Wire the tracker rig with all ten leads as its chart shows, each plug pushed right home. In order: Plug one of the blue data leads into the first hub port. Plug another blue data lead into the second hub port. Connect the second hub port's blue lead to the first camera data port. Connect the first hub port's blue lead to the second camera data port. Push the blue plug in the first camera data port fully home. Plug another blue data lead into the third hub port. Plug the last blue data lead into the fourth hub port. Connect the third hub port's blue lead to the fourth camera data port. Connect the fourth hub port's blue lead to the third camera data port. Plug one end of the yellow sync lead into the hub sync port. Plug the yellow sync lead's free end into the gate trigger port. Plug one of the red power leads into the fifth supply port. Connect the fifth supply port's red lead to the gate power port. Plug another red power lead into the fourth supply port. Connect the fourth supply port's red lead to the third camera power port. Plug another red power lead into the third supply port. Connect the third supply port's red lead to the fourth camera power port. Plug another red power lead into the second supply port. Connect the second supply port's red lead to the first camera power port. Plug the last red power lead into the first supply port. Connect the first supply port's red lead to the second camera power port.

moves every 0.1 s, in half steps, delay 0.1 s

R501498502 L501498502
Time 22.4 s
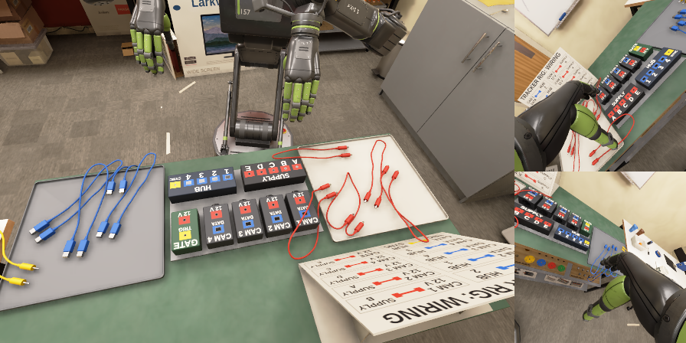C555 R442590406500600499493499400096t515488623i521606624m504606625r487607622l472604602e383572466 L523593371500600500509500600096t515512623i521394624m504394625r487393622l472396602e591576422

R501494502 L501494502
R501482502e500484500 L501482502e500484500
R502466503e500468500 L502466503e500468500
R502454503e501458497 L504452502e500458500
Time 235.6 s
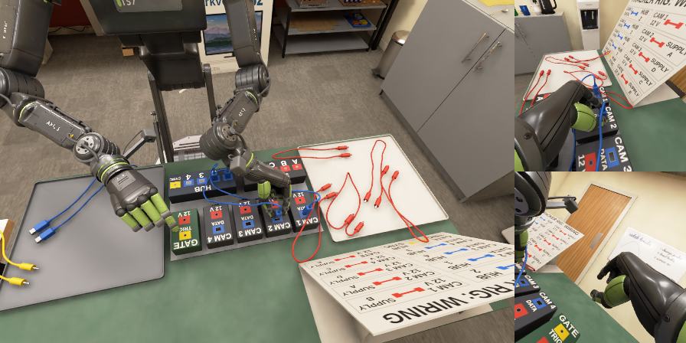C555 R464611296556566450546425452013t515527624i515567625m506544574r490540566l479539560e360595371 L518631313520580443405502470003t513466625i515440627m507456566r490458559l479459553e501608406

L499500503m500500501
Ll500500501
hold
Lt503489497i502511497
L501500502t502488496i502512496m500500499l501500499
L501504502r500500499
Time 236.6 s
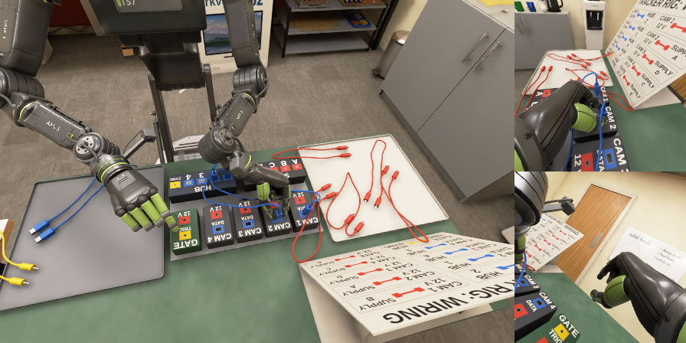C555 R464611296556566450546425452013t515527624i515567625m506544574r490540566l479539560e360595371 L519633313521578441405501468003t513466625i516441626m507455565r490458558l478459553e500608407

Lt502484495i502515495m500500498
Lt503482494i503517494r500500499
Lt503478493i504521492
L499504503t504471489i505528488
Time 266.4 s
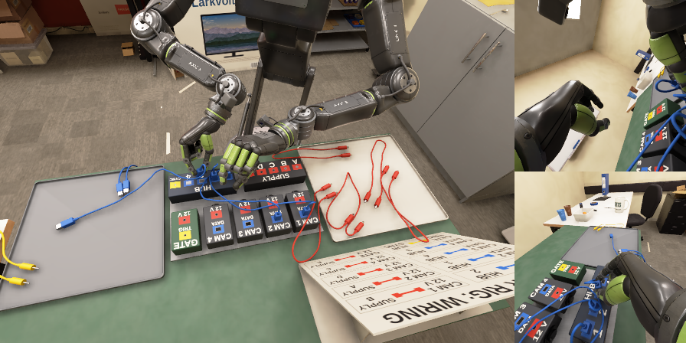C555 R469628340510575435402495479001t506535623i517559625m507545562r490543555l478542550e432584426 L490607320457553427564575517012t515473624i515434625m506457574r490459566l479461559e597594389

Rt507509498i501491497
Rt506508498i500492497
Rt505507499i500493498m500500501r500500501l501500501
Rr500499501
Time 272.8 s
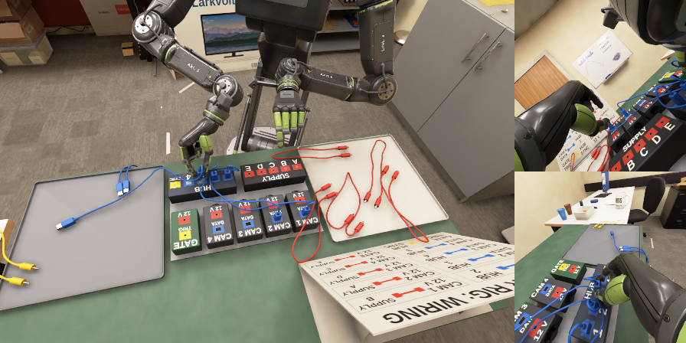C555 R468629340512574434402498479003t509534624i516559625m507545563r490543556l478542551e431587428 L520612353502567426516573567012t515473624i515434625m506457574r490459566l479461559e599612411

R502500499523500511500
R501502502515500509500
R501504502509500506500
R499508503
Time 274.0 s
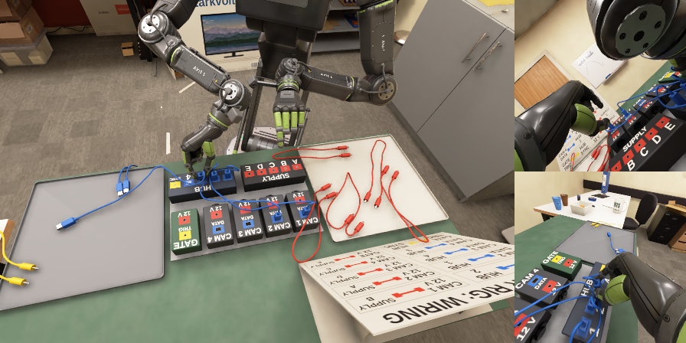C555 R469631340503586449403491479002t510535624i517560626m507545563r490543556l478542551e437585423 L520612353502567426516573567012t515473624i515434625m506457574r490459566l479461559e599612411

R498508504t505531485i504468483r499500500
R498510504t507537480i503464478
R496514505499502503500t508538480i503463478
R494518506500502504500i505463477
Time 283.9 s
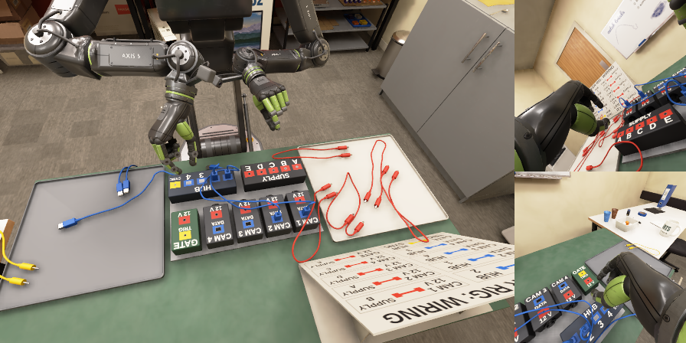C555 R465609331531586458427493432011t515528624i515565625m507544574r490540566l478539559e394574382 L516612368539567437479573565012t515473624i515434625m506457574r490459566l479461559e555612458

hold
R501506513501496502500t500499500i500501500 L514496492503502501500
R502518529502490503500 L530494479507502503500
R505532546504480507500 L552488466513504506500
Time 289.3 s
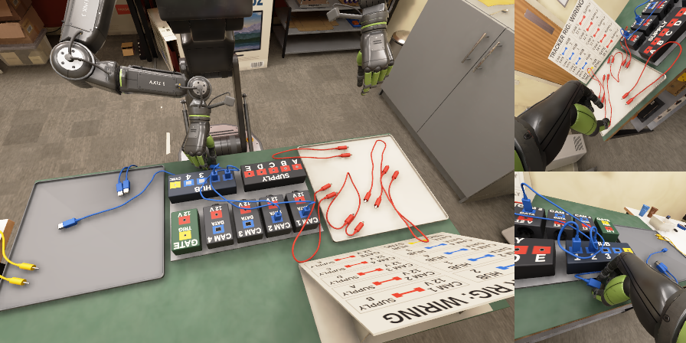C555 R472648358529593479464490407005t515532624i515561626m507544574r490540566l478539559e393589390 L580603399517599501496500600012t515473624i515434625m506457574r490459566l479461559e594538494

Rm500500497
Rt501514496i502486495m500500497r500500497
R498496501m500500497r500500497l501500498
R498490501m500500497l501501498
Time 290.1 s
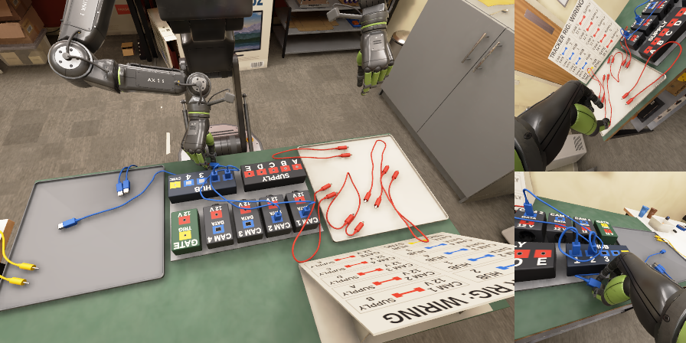C555 R472645359528593479464490407004t515533624i516559625m507544567r490540560l479540554e392588389 L580603399517599501496500600012t515473624i515434625m506457574r490459566l479461559e594538494

R498486501m500500497r500501498l500501498
R498494501
Rm500501498r499501498
hold
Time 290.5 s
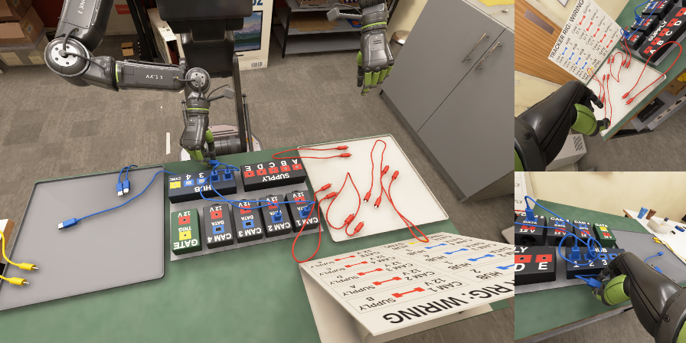C555 R472642358528593479464490407004t515533624i516559625m507544564r490541557l478541552e392586388 L580603399517598501496500600012t515473624i515434625m506457574r490459566l479461559e594538494

R497496499
R490486495500498500500r500502499l500501499
R480472487500496500500
R465452474500492500500
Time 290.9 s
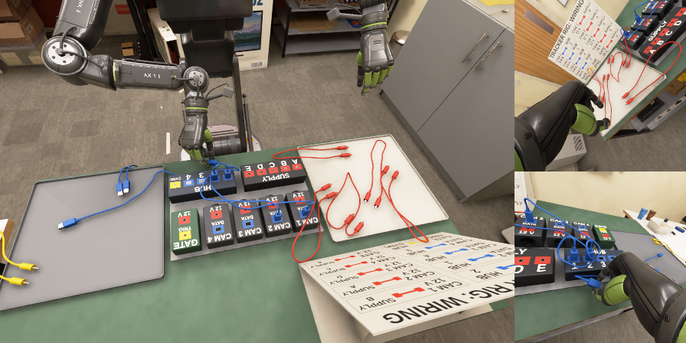C555 R471640358529594479465490407004t515533624i516559625m507545563r490543556l478542551e391586388 L580603399517599501496500600012t515473624i515434625m506457574r490459566l479461559e594538494

R451440467500490500500e439450496
R436446465499486498500e423444505
R422460466499484498500e411448520
R410478469500482500500e404454536
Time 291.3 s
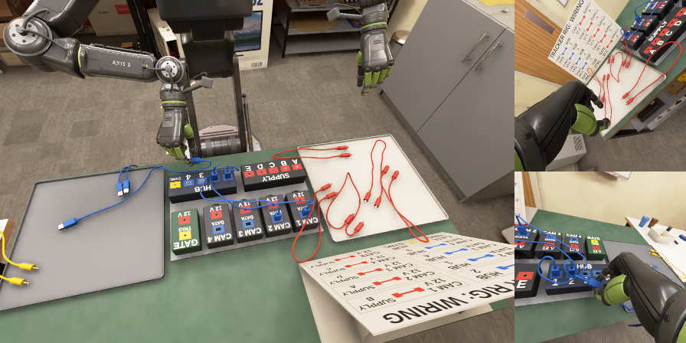C555 R457628349531593482475490404004t515533624i516559625m507545563r490543556l478542551e373573389 L580603399517599501496500600012t515473624i515434625m506457574r490459566l479461559e594538494

R405492472502482499500e406454546
R400498475502482499500
R397498479500484500500
R398496483499490498500
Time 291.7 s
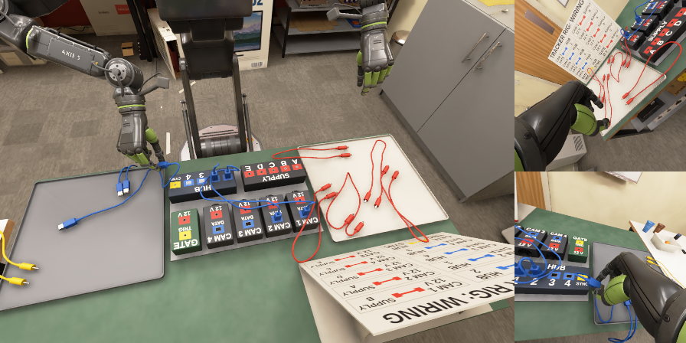C555 R439628344532594487486491401004t515533624i516559625m507545563r490543556l478542551e358566397 L580602399517598501496500600012t515473624i515434625m506457574r490459566l479461559e594538494

R398496488499494498500
R399498489500494500500
R400504491500494500500
R407518494499496498500
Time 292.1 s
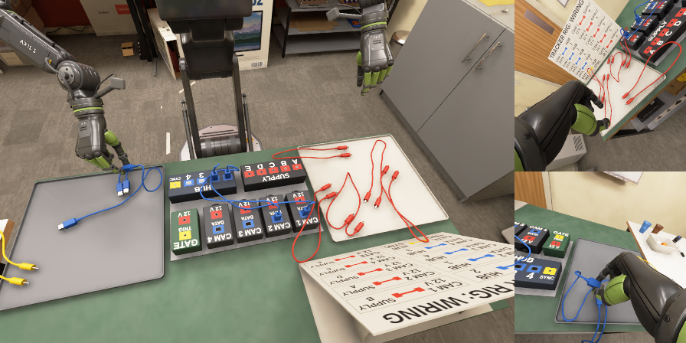C555 R414628340533594488493490401004t515533624i516559625m507545563r490543556l478542551e342558413 L580602399517598501496500600012t515473624i515434625m506457574r490459566l479461559e594538494

R415534499499496498500
R425550504500496500500
R436560507
R459548506498498501500
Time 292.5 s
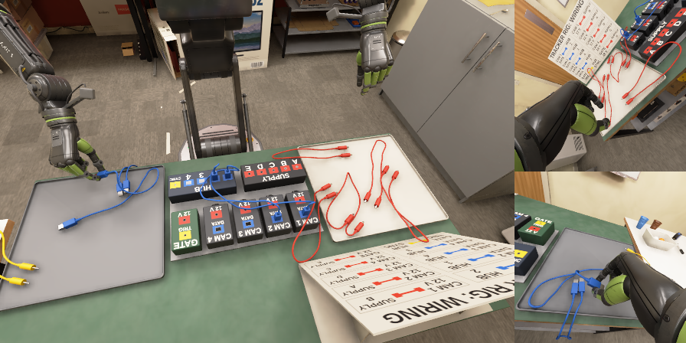C555 R399637340534593489495490401004t515533624i516559625m507545563r490543556l478542551e339557419 L580602399517598501496500600012t515473624i515434625m506457574r490459566l479461559e594538494

R480528505
R488522503e502504496
R489526502
R494522501
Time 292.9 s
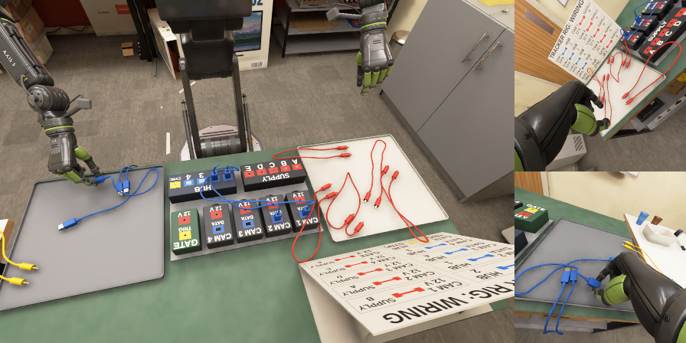C555 R394644341534593489496490401004t515533624i516559625m507545563r490543556l478542551e339559420 L580602399517598501496500600012t515473624i515434625m506457574r490459566l479461559e594538494

R494518501
R498512501
R501510502
hold
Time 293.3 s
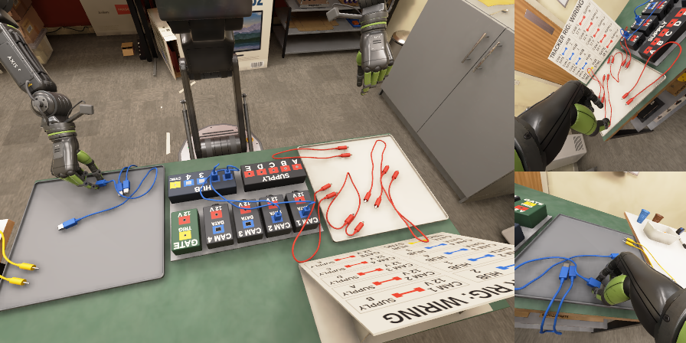C555 R394648341534593489496490401004t515533624i516559625m507545563r490543556l478542551e340561419 L580602399517598501496500600012t515473624i515434625m506457574r490459566l479461559e594538494

R497504502
hold
hold
Rt501512496i502488496
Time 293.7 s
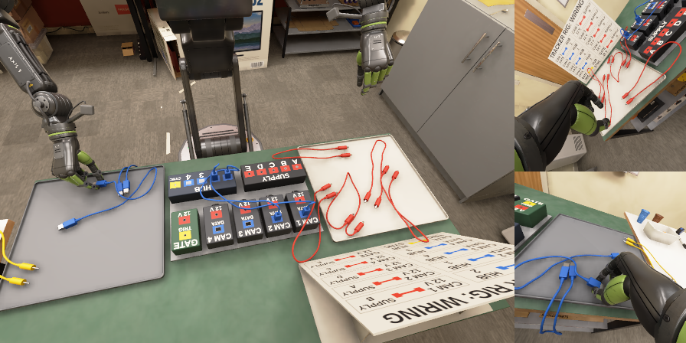C555 R394648341534593489496489401004t516533624i516559625m507545563r490543556l478542551e340561419 L580602399517598501496500600012t515473624i515434625m506457574r490459566l479461559e594538494

Rt501505498i501495498
Rt500499500i500501500
Rt500497500i500502500
Rt499495501i499504500
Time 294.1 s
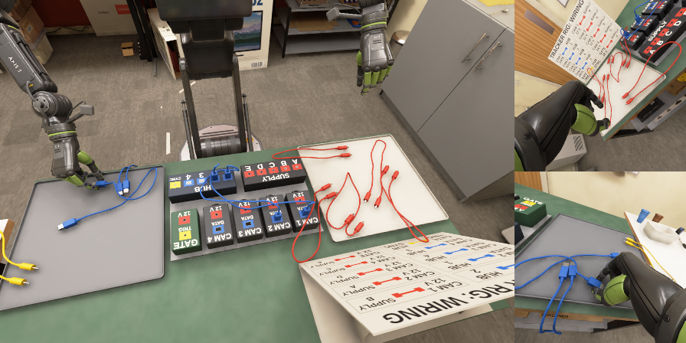C555 R394648341534593489496490401005t517533624i516561625m507545563r490543556l478542551e340561419 L580602399517598501496500600012t515473624i515434625m506457574r490459566l479461559e594538494

Rt499491501i500506500m500500502r500499502l500499501
Rt498490501i500507500m500499506r500498506l501497503
Rt498489501i500504500m500499504r500498504l501498506
Rt497488501m499499508r500497504l500499504
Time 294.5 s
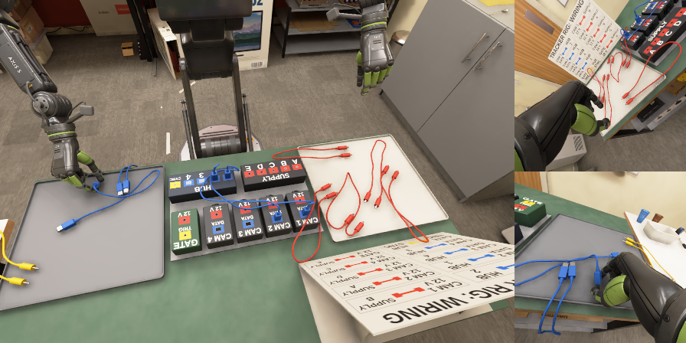C555 R393648340534593489496489401011t517531623i515568626m507544567r490542559l478540553e340561419 L580602399517598501496500600012t515473624i515434625m506457574r490459566l479461559e594538494

R500500504t497488501i500499500r500498504l500500502
R500496504t497489501l500500502
R500486504t497490501m500500502
R499474503m500500502r500500502
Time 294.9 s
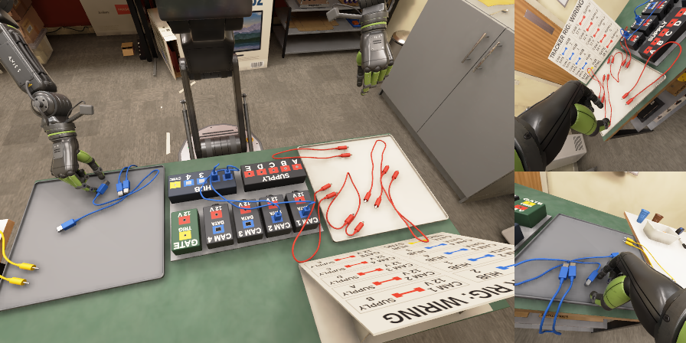C555 R394648341534593489496490401020t515521624i515568626m506544573r490539564l478540557e340561419 L580602399517598501496500600012t515473624i515434625m506457574r490459566l479461559e594538494

R500460500t500503501l500500502
R501452502t501507500r500501501
R501458502t501507500r500501501
R500468500
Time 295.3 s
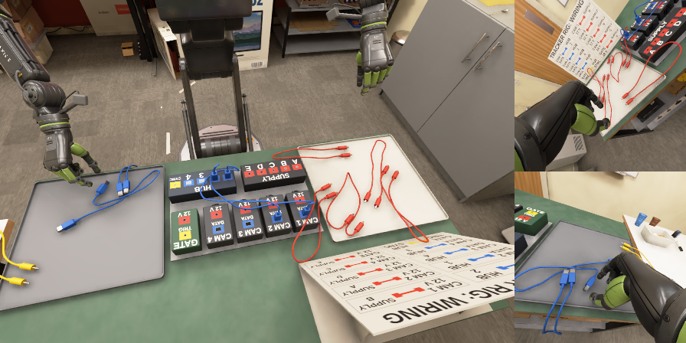C555 R394639341534593489496490401018t514523625i515568626m506543574r490540565l478540559e338557421 L580602399517598501496500600012t515473624i515434625m506457574r490459566l479461559e594538494

R501482502t501502500l501499501
hold
hold
hold
B500494499
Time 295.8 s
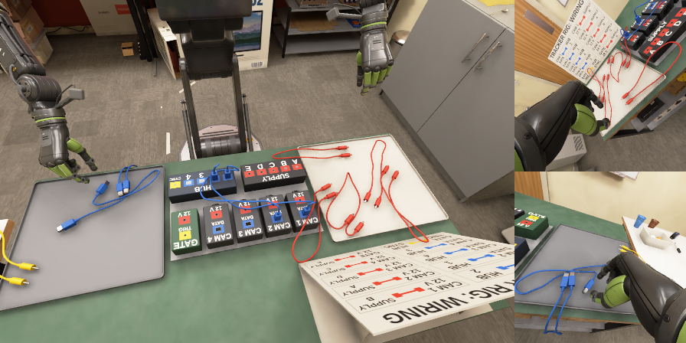C555 R394636341534593489496490401016t515525625i515568626m506543574r490540566l479539560e337555422 L580602399517598501496500600012t515473624i515434625m506457574r490459566l479461559e594538494

B499482498
B499470497
B499467497
B499475497
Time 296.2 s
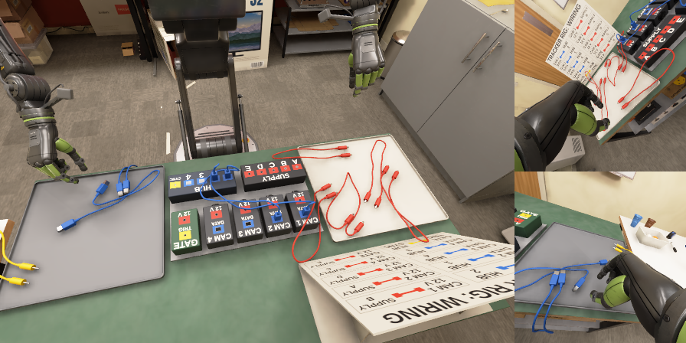C555 R382637339534593489495490401016t515525625i515568626m506543574r490540566l479539560e327555421 L569602396517598501497500600012t515473624i515434625m506457574r490459566l479461559e584539491

hold
hold
hold
hold
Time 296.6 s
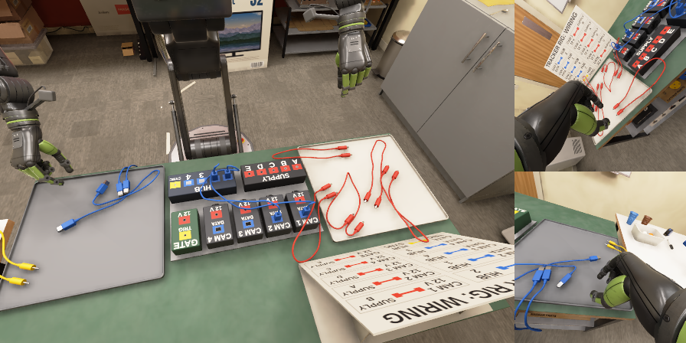C555 R379636339534593489495490401016t515525625i515568626m506543574r490540566l479539560e323555421 L566602396518598501497500600012t515473624i515434625m506457574r490459566l479461559e580538491

hold
R488504500502500499500
R493500500
hold
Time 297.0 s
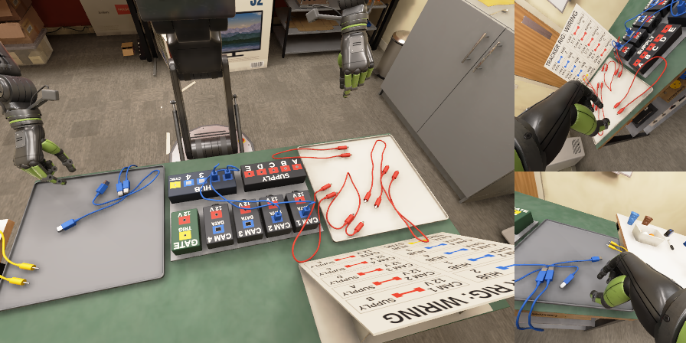C555 R379636339534593489495490401016t515525625i515568626m506543574r490540566l479539560e324555421 L566602395517598501497500600012t515473624i515434625m506457574r490459566l479461559e581538491

hold
R505496497500496504500t500502500i500498500
R505494490501490509500t500505499i500496499l500500499
R508494479501484516500t500502500i500499500l500500499 L498498501
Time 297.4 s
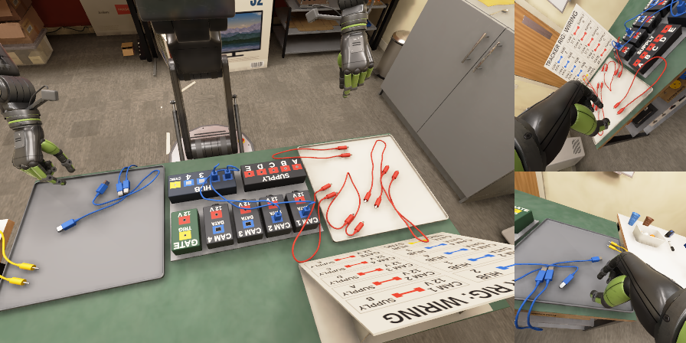C555 R380636339532594490498490400014t515526625i516567626m506543574r490540566l479539560e324555420 L566602396517598501497500600012t515473624i515434625m506457574r490459566l479461559e581538491

R511494472502480522500l500501500
R513492468501476525500l500500501
R513490468500474526500
R513490468498476527500
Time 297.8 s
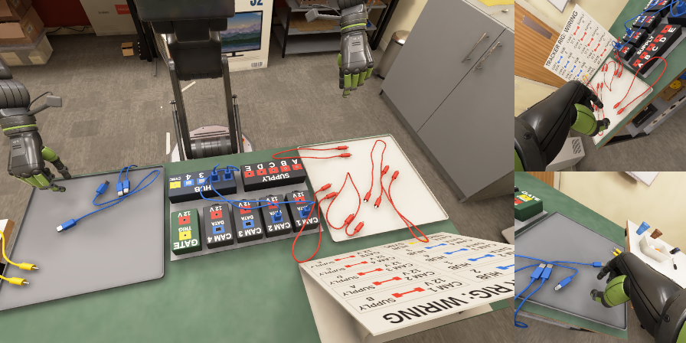C555 R381635332517598495515492401013t515528625i516567626m506543574r490540566l479539560e327554414 L566602396517598501497500600012t515473624i515434625m506457574r490459566l479461559e581538491

R514490470496476528500i499499500
R513492471496476528500
R513492471495476526500
R513492471492476526500
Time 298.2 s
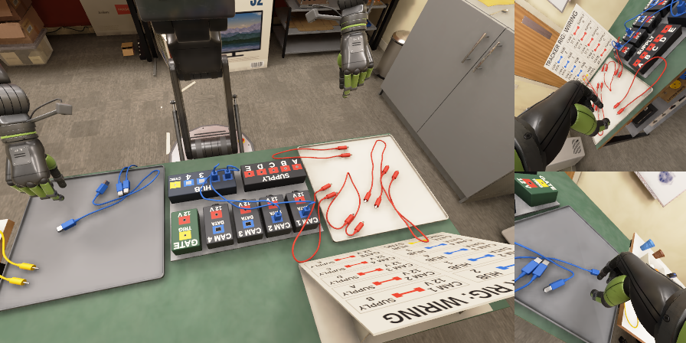C555 R384634324495600493537495407012t515528625i515566626m506543574r490540566l479539560e334553404 L566602396517598501497500600012t515473624i515434625m506457574r490459566l479461559e581538491

R513492471492476526500
R513492471490476525500e524494471
R513492471490476525500e524492474
R511494472489478523500e525496473
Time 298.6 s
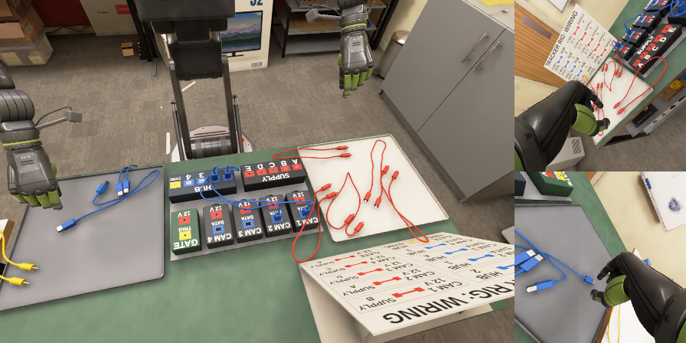C555 R386632318480597485552497414012t515528625i515566626m506543574r490540566l479539560e338552399 L566602396517598501497500600012t515473624i515434625m506457574r490459566l479461559e581538491

R510494475488478522500
R507494481490484518500
R504494488493490511500
R501496494496494505500
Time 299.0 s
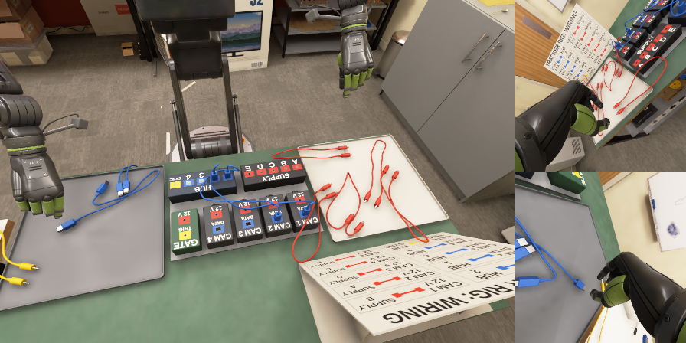C555 R388631312468591474563500422012t515528625i515566626m506543574r490540566l479539560e342552395 L566603396517598501497500600012t515473624i515434625m506457574r490459566l479461559e581538491

hold
hold
R499506503498500504500
R499512503494500509500
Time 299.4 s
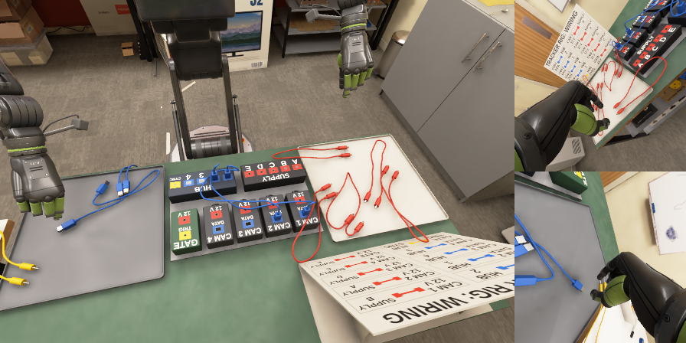C555 R388631312467590472565500424012t515528625i515566626m506543574r490540566l479539560e343552394 L566602396517598501497500600012t515473624i515434625m506457574r490459566l479461559e581538491

R501522502488500515500
R501530502482500520500
R500536504480498524500
R502536503480498524500
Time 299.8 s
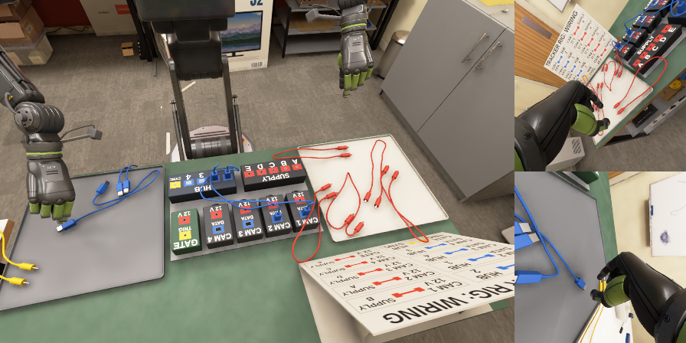C555 R388638312455580462565501424012t515528625i515566626m506543574r490540566l479539560e345559393 L566602396517598501497500600012t515473624i515434625m506457574r490459566l479461559e581538491

R501536502480500524500
R499536503480500522500
R499532503484498517500
R499526503490498511500
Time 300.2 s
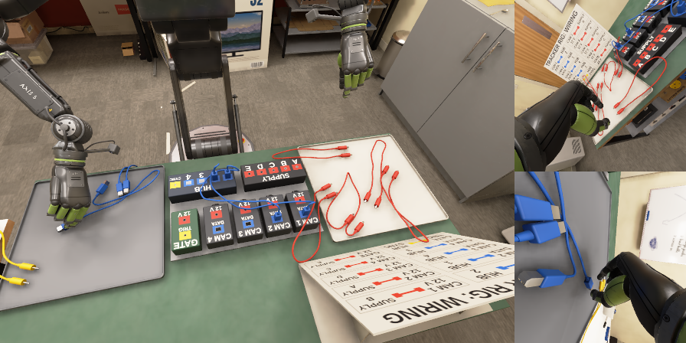C555 R388645311444568452565500424012t515528625i515566626m506543574r490540566l479539560e349566392 L566603396517598501497500600012t515473624i515434625m506457574r490459566l479461559e581538491

R499518503496500505500
R498514501
R498510501
R500506500
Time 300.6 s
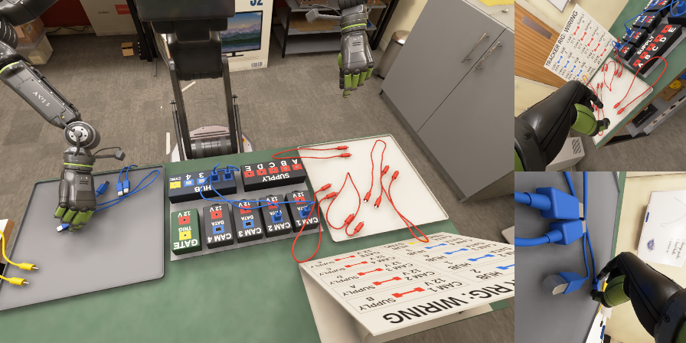C555 R388649311442564450565500424012t515528625i515566626m506543574r490540566l479539560e351570392 L566602396517598501497500600012t515473624i515434625m506457574r490459566l479461559e581538491

hold
R498502501
Ri500501500
hold
Rt501506500i501495500
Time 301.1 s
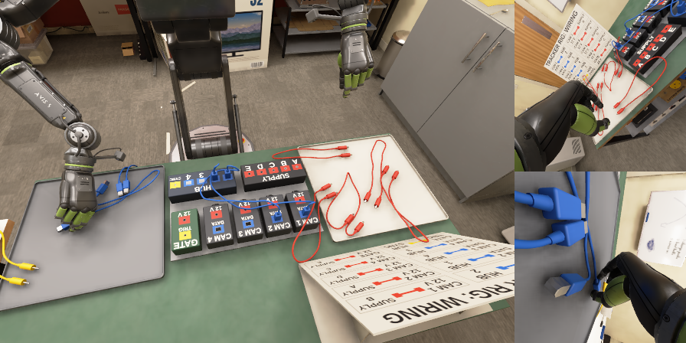C555 R388649311442564450565500424013t514527625i515566625m506544574r490540566l479539560e352570392 L566603396517598501497500600012t515473624i515434625m506457574r490459566l479461559e581538491

hold
Rt501507500i501494500
R498502504500500500500t501507500i501493500
Rt500506499i501492499
